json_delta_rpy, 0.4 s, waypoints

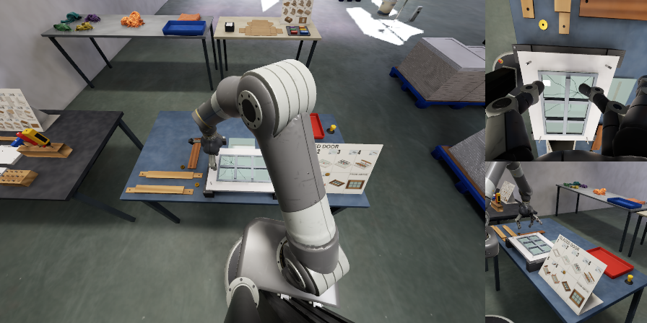R 444 398 984, 1 1 -100, 99 16 1, 65, tips 0 -54 176, 30 124 157, 0 35 178, -30 125 157. Base. Head 11 57. Camera 9 170 1680, 53 10 -84, 19 -98 0

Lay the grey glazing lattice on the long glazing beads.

{"arm": {"position": {"x": 24.1, "y": -108.5, "z": 23.8}, "rotation": {"roll": -0.5, "pitch": 0.3, "yaw": -0.1}, "grip": 0.28, "thumb": {"thumb_x": 0.0, "thumb_y": 18.4, "thumb_z": 0.0}, "index": {"index_x": 0.0, "index_y": 0.2, "index_z": -0.3}, "middle": {"middle_x": 0.0, "middle_y": -5.8, "middle_z": 0.0}, "ring": {"ring_x": 0.0, "ring_y": 0.3, "ring_z": -0.3}}, "head": {"pan": -0.1, "tilt": 0.0}}
